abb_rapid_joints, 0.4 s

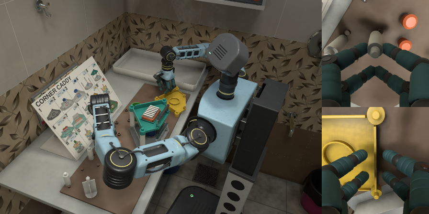R joints 95 59 -90 113 -85 93 -110, 438 -229 65, -1 0 -100, 96 -29 -1, 20, tips 19 -18 131, 19 18 131, -19 18 131, -19 -18 131. L joints 115 68 -108 114 100 -91 94, 429 291 86, 0 0 -100, -64 -77 0, 15, tips 19 15 130, 19 -16 130, -19 -6 127, -19 5 126. Torso joints 613. Base. Camera -134 835 904, 38 -68 -63, -85 -52 4
T_ROB_R: MoveAbsJ [95.5,59.4,-90.0,112.8,-85.2,93.2,-109.9], vmax, fine, tool0;
T_ROB_R: g_MoveTo 19.9;
T_ROB_R: Set_thumb [18.7,-18.3,131.4];
T_ROB_R: Set_index [18.6,17.8,131.0];
T_ROB_R: Set_middle [-18.6,17.9,131.3];
T_ROB_R: Set_ring [-18.6,-17.9,131.5];
T_ROB_L: MoveAbsJ [114.8,68.4,-107.9,113.7,100.1,-91.0,94.1], vmax, fine, tool0;
T_ROB_L: g_MoveTo 14.7;
T_ROB_L: Set_thumb [18.6,15.1,129.7];
T_ROB_L: Set_index [18.6,-15.8,130.1];
T_ROB_L: Set_middle [-18.6,-5.5,126.7];
T_ROB_L: Set_ring [-18.6,4.7,126.4];
Set_torso [612.6];
Set_base [0.0,0.0,0.0];

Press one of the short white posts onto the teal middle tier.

T_ROB_R: MoveAbsJ [95.5,59.4,-89.9,112.8,-85.2,93.3,-110.0], vmax, fine, tool0;
T_ROB_R: g_MoveTo 20.3;
T_ROB_R: Set_thumb [18.7,-18.5,131.4];
T_ROB_R: Set_index [18.6,18.0,131.5];
T_ROB_R: Set_middle [-18.6,17.6,131.4];
T_ROB_R: Set_ring [-18.6,-18.1,131.5];
T_ROB_L: MoveAbsJ [121.7,56.0,-103.4,110.6,110.7,-96.2,103.7], vmax, fine, tool0;
T_ROB_L: g_MoveTo 0.0;
T_ROB_L: Set_thumb [18.6,-6.9,119.7];
T_ROB_L: Set_index [18.6,18.2,110.2];
T_ROB_L: Set_middle [-18.6,16.4,112.7];
T_ROB_L: Set_ring [-18.6,-16.2,112.4];
Set_base [0.0,-0.1,0.0];
